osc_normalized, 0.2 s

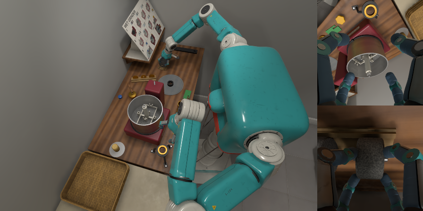R 399 -591 895, 27 -17 -95, 88 44 17, 49, tips 0 -31 122, 32 0 123, 0 31 123, -32 0 122. L 332 149 1219, 25 -11 -96, 18 98 -7, 79, tips 0 47 123, 46 0 123, 0 -46 123, -46 0 123. Base. Camera 343 433 1885, 7 -52 -85, -100 -5 -5

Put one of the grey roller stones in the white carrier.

[-0.002, 0.006, 0.094, 0.000, 0.000, 0.000, 0.46, 0.000, 0.000, 0.000, 0.000, 0.000, 0.000, 0.000, 0.000, 0.000, 0.000, 0.000, 0.000, 0.000, 0.000, 0.000, 0.000, 0.000, 0.000, -0.26, 0.000, 0.000, 0.000, 0.000, 0.000, 0.000, 0.000, 0.000, 0.000, 0.000, 0.000, 0.000, 0.000, 0.000, 0.000]
